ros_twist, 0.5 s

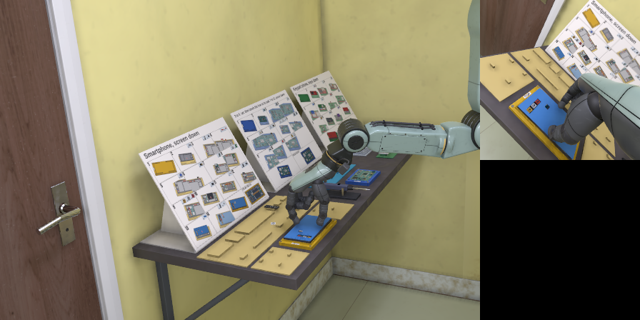R 477 235 45, 1 0 -100, 97 24 1, 27, tips 19 24 149, 20 87 150, 8 52 89, -13 48 80. Base. Camera -142 1501 649, 52 -80 -29, -85 -52 -9

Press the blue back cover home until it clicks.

twist: {linear: {x: 0.000, y: 0.000, z: -0.009}, angular: {x: 0.00, y: 0.00, z: 0.00}}
gripper: {position: 0.026}
thumb: {thumb_x: 0.000, thumb_y: 0.000, thumb_z: 0.000}
index: {index_x: 0.000, index_y: 0.003, index_z: 0.000}
middle: {middle_x: 0.000, middle_y: 0.000, middle_z: 0.000}
ring: {ring_x: 0.000, ring_y: 0.000, ring_z: 0.000}
cmd_vel: {linear: {x: 0.000, y: 0.000}, angular: {z: 0.000}}
